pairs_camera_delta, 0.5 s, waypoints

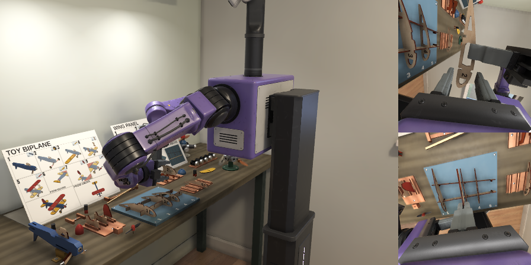R -169 128 1450, -1 98 22, 57 -18 80, 2. L -133 146 1408, 56 -1 83, 11 -99 -8, 50. Base. Camera 628, 1 -97 -22

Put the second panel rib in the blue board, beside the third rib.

R: position x=+0 y=+0 z=+0 grip=-2 | L: position x=-104 y=+26 z=-107 rotation rx=-9.1 ry=-11.2 rz=+28.2 grip=-10
